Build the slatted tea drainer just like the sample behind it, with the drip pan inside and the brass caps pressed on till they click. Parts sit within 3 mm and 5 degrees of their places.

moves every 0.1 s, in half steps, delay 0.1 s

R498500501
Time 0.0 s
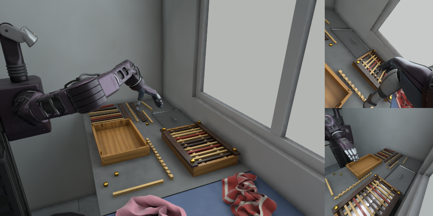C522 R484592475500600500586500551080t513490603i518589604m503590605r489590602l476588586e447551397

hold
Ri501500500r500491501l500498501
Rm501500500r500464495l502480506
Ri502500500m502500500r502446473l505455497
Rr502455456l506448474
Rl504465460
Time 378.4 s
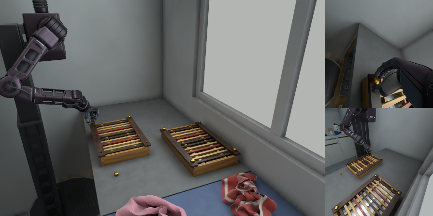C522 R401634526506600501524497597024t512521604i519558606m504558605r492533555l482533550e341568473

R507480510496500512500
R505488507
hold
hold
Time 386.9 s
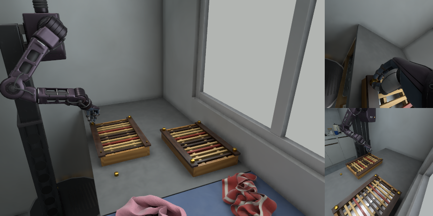C522 R402633527500600500524500597008t513528604i520546605m505552605r492534553l482533548e345570473

Rt500504500i500496500m500495500
R501494502t500493500i500507500m500508500
R501480502t500488500i501516499m500514499
R505462507i500516500e497498500
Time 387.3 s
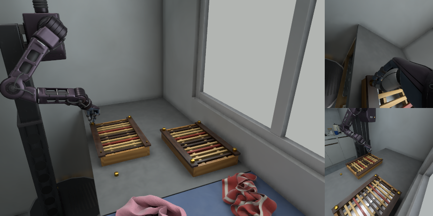C522 R402632527500600500524500597002t513531605i520543606m505548606r492534556l482533550e345570473

R521446522m500507500e512510506
R540442540i499504500e536532516
R562456559m500499501e572550525
R575476575m500499500e604554519
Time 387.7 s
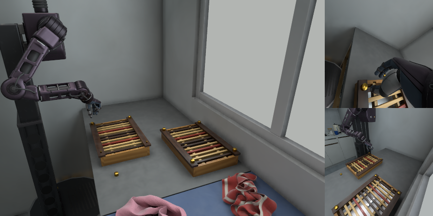C522 R406623531500600500524500597028t513519605i520559606m505561605r492534556l482533550e347572474

R581492580e632544510
R579506577e630532514
R573522569e602528533
R563538561e569528549
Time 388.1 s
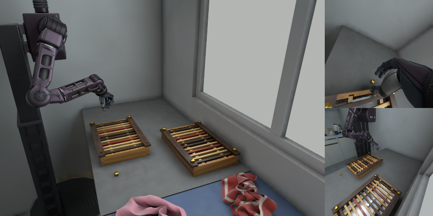C522 R421621545500600499524501597028t513519605i520559605m505560605r492534556l482533550e370581477

R546554548e540524550
R533564536e524518542
R519570521e512512531
R511568512e505510524
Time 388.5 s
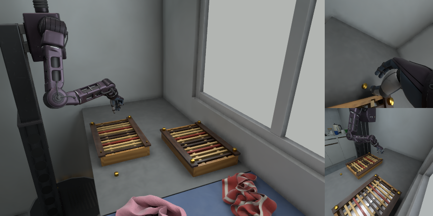C522 R431630554499600499524501597028t513519605i520559605m505560605r492534556l482533550e381586486

R505556507
R501540504
R498522501
hold
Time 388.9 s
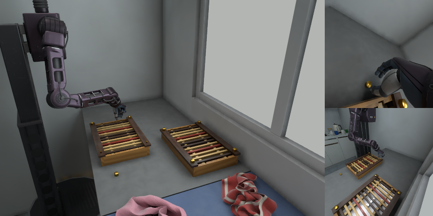C522 R433642556500600500524500597028t513519605i520559605m505560605r492534556l482533550e381587490

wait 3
R500500503
R498498501
hold
hold
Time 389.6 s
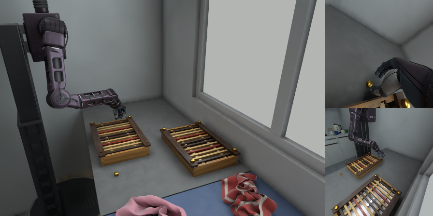C522 R433643556500600500524500597028t513519605i520559605m505560605r492534556l482533550e381587490

hold
R498510501
R498520501500498500500
R498528501
R501528502
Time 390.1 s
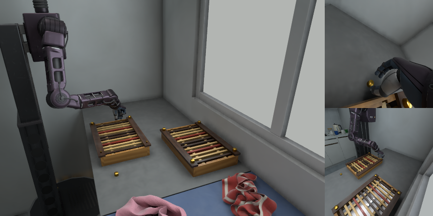C522 R433644556500600500524500597028t513519605i520559605m505560605r492534556l482533550e381587490

R500526503
R500522503
R498514501
hold
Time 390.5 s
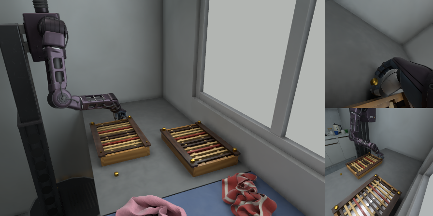C522 R433650556500600500524500597028t513519605i520559605m505560605r492534556l482533550e382588491

hold
Rt501507500i498498500m499497501
Rt500507500i499496499m499495499
Rt500507500
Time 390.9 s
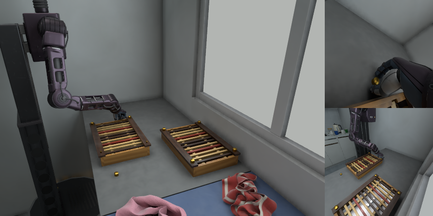C522 R433650556500600500524500597024t513521605i519558605m505559606r492534556l482533550e382588491

Rt500507499i500496499m499495498
Rt501508499i500497500m499495499
Rt501508499i500497500m499496499
Rt501508499i500497500m500496499
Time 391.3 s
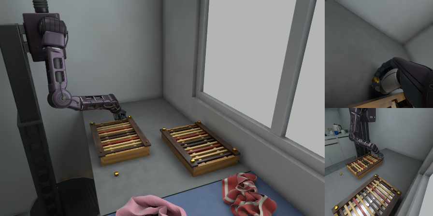C522 R433650556500600500524500597013t513528604i519555605m503553604r492534556l482533550e382588491

Rt500510498i500496500m500495498
Rt500510497
Rt499510497i499496499
Rt498511497
hold
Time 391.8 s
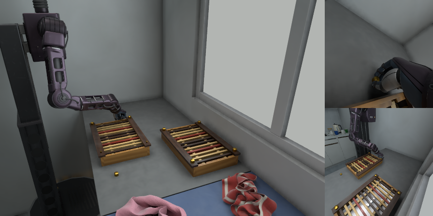C522 R433650555500600500524500597011t513530605i519555606m503553604r492534556l482533550e382588491

hold
R500482503
R501460502
R505430494
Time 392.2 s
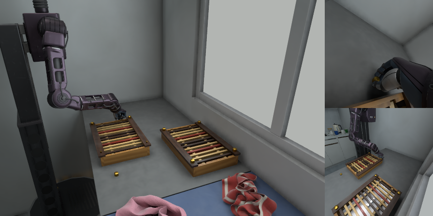C522 R433648556500600500524500597011t512530605i518555605m503553604r492534556l482533550e382588491

R512412482500504500500e502488472
R524410458500506500500e508482460
R538420436500510500500e514476451
R551440420500512500500
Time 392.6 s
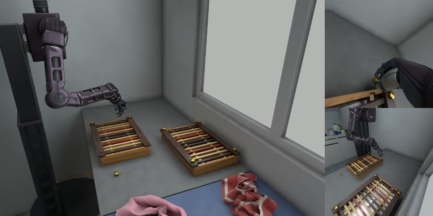C522 R436632550500600500526500596011t512530605i518555605m503553604r492534556l482533550e382585485

R559460410500514500500
R561476406500514500500
R561486403498514501500e518468456
R560494401498516501500e515472465
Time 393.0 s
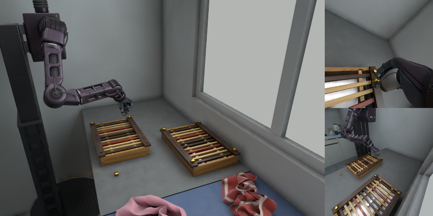C522 R447624532500600500535500594011t512530605i518555605m503553604r492534556l482533550e386579474

R562498400500516500500
R562500400499516498500
R563500402499514498500
R561502403497514500500
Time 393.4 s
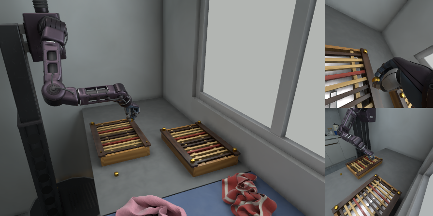C522 R459624512500600500545500589011t512530605i518555605m503553604r492534556l482533550e389573467

R561502406500514500500
R557504408500514500500
R554506413499514498500
R550512418497514500500
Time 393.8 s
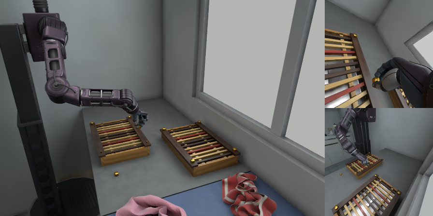C522 R471625492500600501553500585011t512530605i518555605m503553604r492534556l482533550e396569464

R545516429497512500500
R532522448497508500500
R520526469
R508518487500502500500
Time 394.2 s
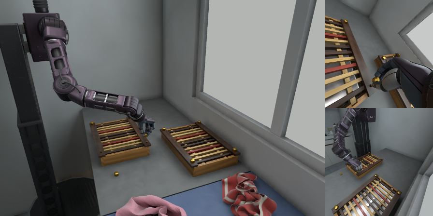C522 R479629479500600500559500581011t512530605i518555605m503553604r492534556l482533550e404567466

R503506498500502500500
hold
hold
hold
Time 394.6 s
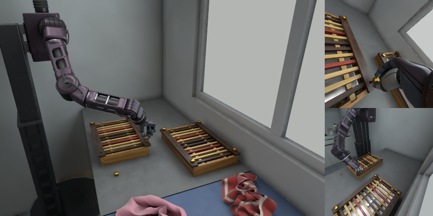C522 R480630478500600500560500580011t512530605i518555605m503553604r492534556l482533550e406567467

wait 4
R494502502501500504500
R491506501502500506500
R494508502502500506500
R500510503
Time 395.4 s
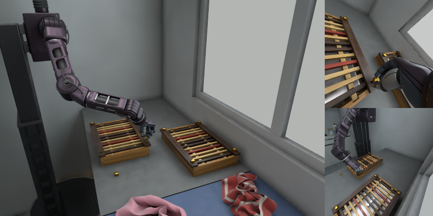C522 R479631478497600501560501580011t512530605i518555605m503553604r492534556l482533550e406567467

R504510502
R505510504
R502508503
R498506501
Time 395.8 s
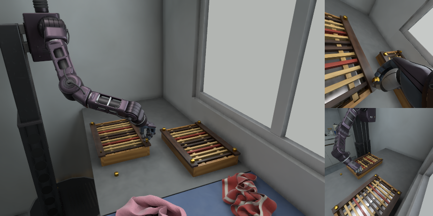C522 R480633478496600501560501580011t512530605i518555605m503553604r492534556l482533550e408567469

R497504502
R497504502
R498504501
R498502501
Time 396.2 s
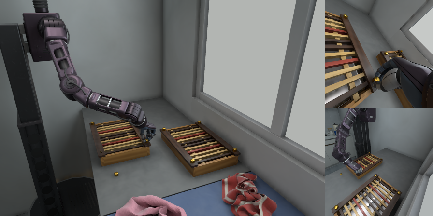C522 R479634478496600501560502580011t511530605i518555605m503553604r492534556l482533550e408568470

hold
hold
hold
Rt500508498i500497499m500496499
Rt500503500i500499500m500499500
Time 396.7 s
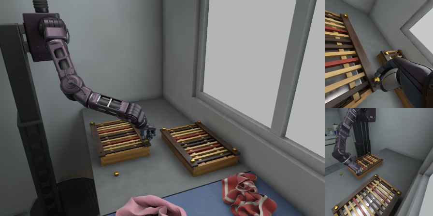C522 R479635478496600501560502580011t511531605i518555605m503553604r492534556l482533550e409568470

Rt500499500i500501500m500501500
Rt500497500i500503500m500503500
Rt500495500i499505500m500505500
Rt501489499i500507500m501508500
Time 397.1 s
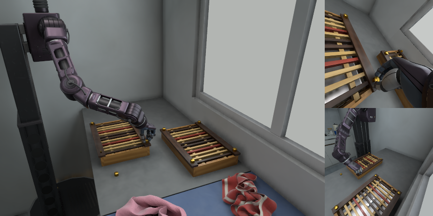C522 R479635478496600501560502580015t511529605i519557605m502556604r492534556l482533550e409568470

Rt501492499i501503500m502506501
Ri502498500m502501501
Rm502496501
R500494503m501496500
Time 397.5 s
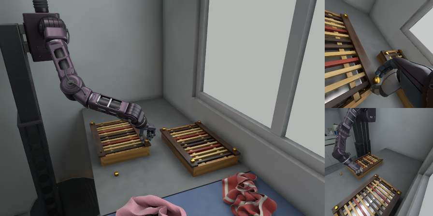C522 R479635478496600501560502580027t512520604i520560606m504561605r492534556l482533550e409568470

R500488503
R502482506499500496500
R504478509499500491500
R503484508497500492500
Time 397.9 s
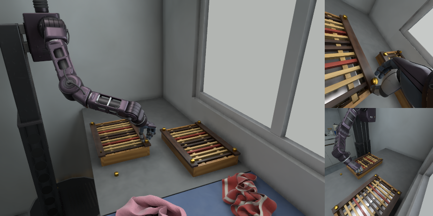C522 R480632479498600501560501580025t512520604i520558606m505558605r492534556l482533550e408568469

Rt500501500
hold
R500498503
hold
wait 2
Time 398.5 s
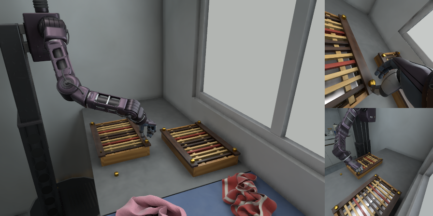C522 R480631479500600500560500580024t512521604i520558606m505558605r492534556l482533550e406568468

Rt500505500i500494500m500495500
hold
Ri500494500m500495500
Rt500504500i500494500m500495500
Rt500504500i500494500m500495500
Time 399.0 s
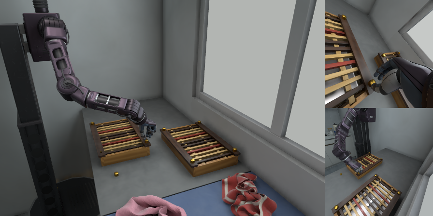C522 R480631479500600500560500580014t512525604i520552606m505553605r492534556l482533550e406568468

Rt500504500i500494500m500495500
Rt500504500i500493500m500495500
Rt500504500m500495500
Rt500504500i500496499m500495500
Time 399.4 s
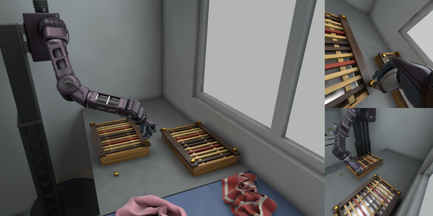C522 R480631479500600500560500580003t513530604i520545606m505547606r492534556l482533550e406568468

Rt500505500m500495500
Rt500505500
Rt500502499i499499500m500499499
R498500501501500502500t501506498i499496499m500497498r500500499
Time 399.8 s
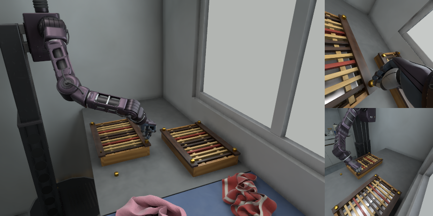C522 R480631479500600500560500580000t513534605i520542605m505542606r492534556l482533550e406568468

R500502500t501512495i498493497m500494496r500500497l501500498
R501504502t501511496m500494497
R500506503t500504499i499498499m500498499
R498508504i499499500r500500498l500500498
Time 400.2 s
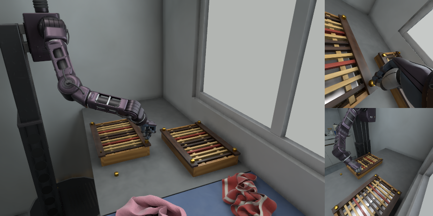C522 R481632479499600500560500580000t513536604i520541605m506541605r492534553l482533548e407568468

R498512501r500500498l500500498
R498516501t501506498i499495498m499497499
R498516501500500500500t501507498l500501499
R498516504i499495498
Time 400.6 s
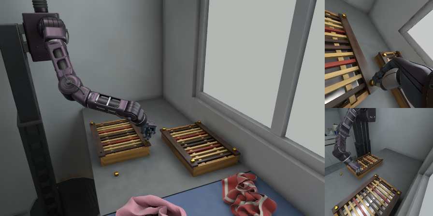C522 R481633479500600500560500580000t512534604i520540605m505540604r492534551l482533546e407568469

hold
hold
R498524501
R500532503
hold
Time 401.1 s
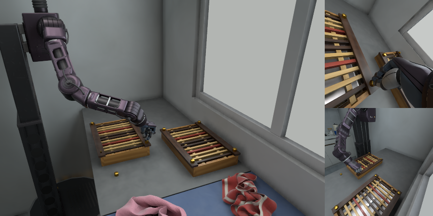C522 R480633479501600500560499580000t512535604i520540605m505540604r492534551l482534546e408568470

R500534503
hold
hold
R498514501i498497499
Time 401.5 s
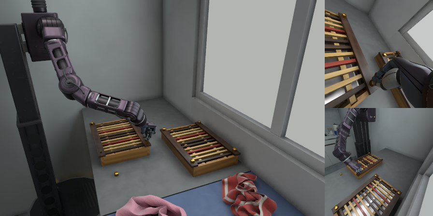C522 R481633479501600500560499580000t512535605i520540605m505540604r492534551l482534546e409568470

R498498501t501502498i500501500m501503500r500500501l500500501
R498492501t501493500i501509501m501511501r500500502
R497488502t500487500i501515501m501514501l500500502
Rt500487501i501516501m500515501r500500502
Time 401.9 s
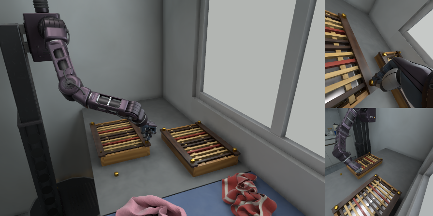C522 R481632479499600500560500580000t513532604i520542605m505546604r492534552l482534547e407568469

R494494502t500491500i500512499r500500502
R497504500i499507499l500500501
R500512500r500500502l500500501
R500514503
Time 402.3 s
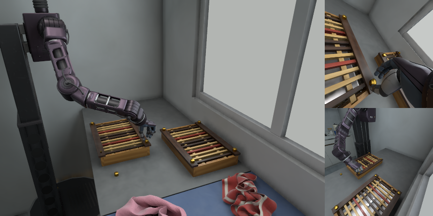C522 R480632479500600500560500580023t513521604i520557606m505558605r492534554l482534548e406568468

R500514503l501499502
R498512501
R498508501l500499501
hold
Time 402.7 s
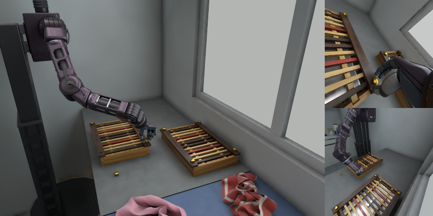C522 R480635479500600500560500580024t513521604i520558606m505558605r492534556l482533550e407569470

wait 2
Rt500504500i500494500m500495500
hold
Rt500504500i500494500m500495500
Rt500504500i500494500m500495500
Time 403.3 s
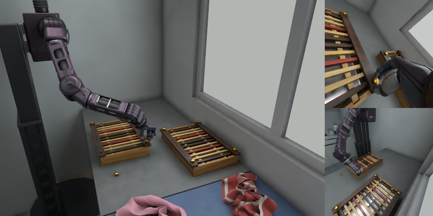C522 R480635479500600500560500580018t513523604i520554606m505555605r492534556l482533550e407569470

Ri500494500m500495500
Rt500503500i500499499m500500499
Rt500502500i499497499m500498499
Rt500502499r500500498l501500499
Rl501500498
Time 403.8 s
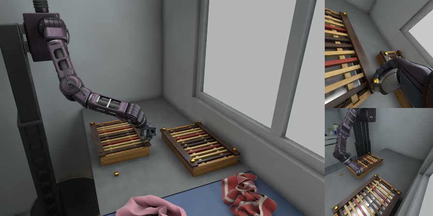C522 R480635479500600500560500580013t513526605i520551606m505552605r492534555l482533550e408569470

Rr500500498
Rr500500498
hold
R498496501
R498492501
R498488501499500498500
R498486501i500497499l500501499
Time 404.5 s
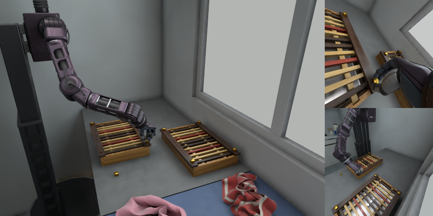C522 R480635479500600500560500580013t513526604i520551606m505552606r492534553l482533548e407569470

R498488501
Ri500498499
hold
hold
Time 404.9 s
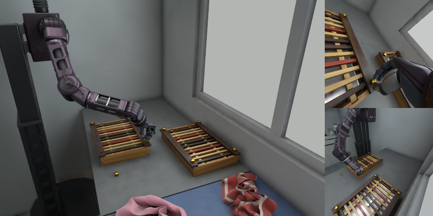C522 R480633479500600500560500580009t513527604i520548605m505550605r492534552l482534547e406568469

Rt500502501i500497501m500496500r500500503l500499503
hold
Rt500503500i500496500m500495500
Rt500505500i500496499m501500500
Rm500501500
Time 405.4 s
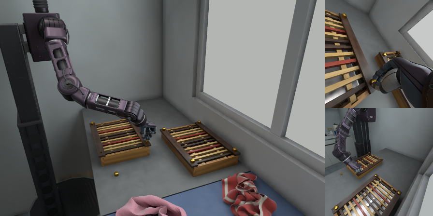C522 R480633479501600500560500580004t513529604i520544606m505548605r492534555l482533550e406568469

Rt499504500m500501500
Ri500500501
R498488501t500486500i501516501m500513500
R498472501t500486500m500515499
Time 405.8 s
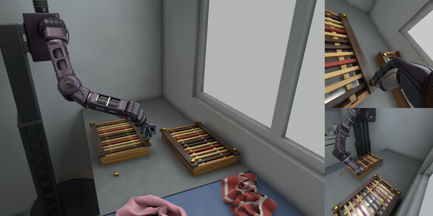C522 R480633479500600500560500580000t512533604i520543606m505548605r492534555l482533550e406568469

R491452491500506500500i500514500m500511499
R479440478500514500500i499507499m500503500
R467444457500524500500
R457458442500532500500
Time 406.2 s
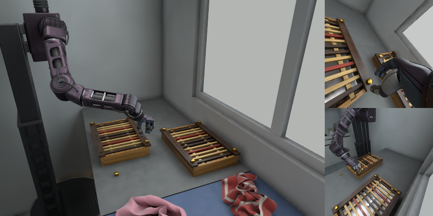C522 R478623476501600500564500576027t513520604i520558606m506561605r492534555l482533550e402566464

R452478436500536500500i500501500
R451488434500538500500
R448496434501538502500
R451498434501538502500
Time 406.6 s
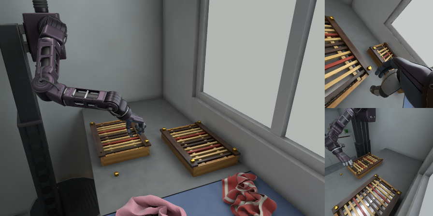C522 R469619463501600500581500558028t513519604i520559605m506560605r492534555l482533550e388563457

R452504436498536501500
R453510437498536501500
R456522441498534501500
R458534444500534500500
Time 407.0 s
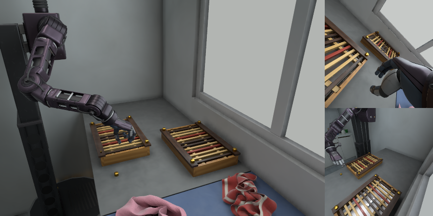C522 R459620450500600500593500536028t513519604i520559605m506560605r492534555l482533550e377563456

R464550452500530500500
R471562462500524500500
R480568475498516501500
R487568485498508501500
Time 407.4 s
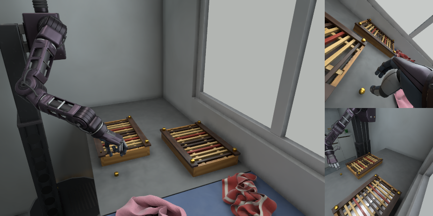C522 R452630440500600501598500518028t513519604i520559605m506560605r492534555l482533550e372566459

R494562495498504501500
R499550498
R500530503
R500512503499500498500
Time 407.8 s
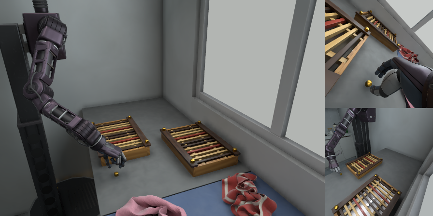C522 R451642439499600501599501515028t513519604i520559605m506560605r492534555l482533550e376571463

R500502503
hold
hold
hold
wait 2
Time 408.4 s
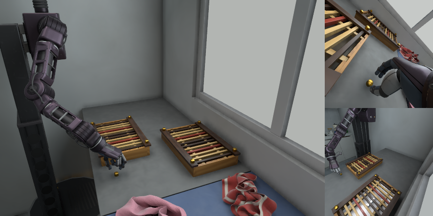C522 R451643439500600500599500515028t513519604i520559605m506560605r492534555l482533550e376572464

hold
R502506503
R503516505500502500500
R503524505
R501528504
R500526503
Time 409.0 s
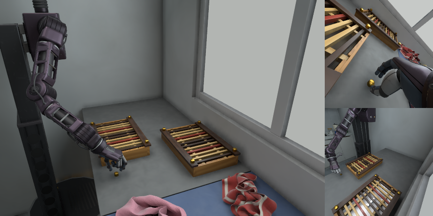C522 R451646439500600500599500515028t513519604i520559605m506560605r492534555l482533550e378573465

R500520503498500501500
R501512504
hold
hold
